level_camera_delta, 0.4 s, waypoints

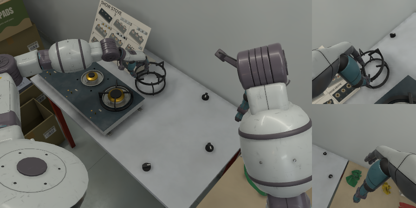R 287 601 487, 0 100 0, 77 0 63, 119, tips 21 -14 152, 30 130 154, 6 130 155. L -71 1046 1052, 13 99 9, -82 15 -55, 28, tips 21 -24 153, 22 -89 155, 9 -56 78. Base. Camera 1183, 1 78 62, 100 -1 0

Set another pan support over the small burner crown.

R500500499t500500500i500500500 L470459500501506499485t502471493i505529492m500500500 B500500500
